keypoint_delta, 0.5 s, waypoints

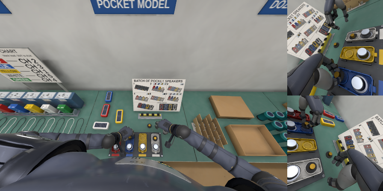R 126 719 202, 0 100 0, -70 0 72, 40, tips 15 19 125, 24 74 125, 6 74 125, -10 40 66, -22 39 60. L -103 746 161, 0 100 0, -71 0 -70, 11, tips 15 -33 125, 24 -59 126, 6 -58 125, -10 -42 57, -22 -41 51. Base. Camera 801, 0 81 58, 100 0 0

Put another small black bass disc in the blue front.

R500500500503500497497500504t500500500i500501500m500501500r500500500l500500500 L500511500508501507492501491t501489497i498508498m500504498r501501501l501502501 B500500500
